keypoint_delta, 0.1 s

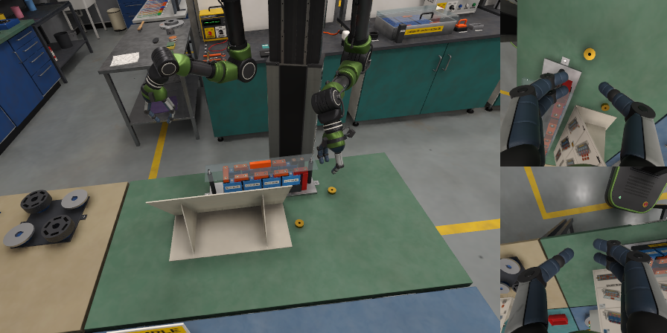R -388 593 929, 0 100 -1, 100 0 3, 29, tips 0 -23 145, 12 22 146, -12 22 146. L 235 707 736, -1 100 1, 36 2 -93, 45, tips 0 31 145, 12 -31 147, -12 -30 146. Base. Camera 859, -5 69 73, 100 7 0

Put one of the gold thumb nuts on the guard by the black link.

R500500500t500500500i500500500m500500500 L527567500508499493495502497t500500500i500501500m500499500 B500500500
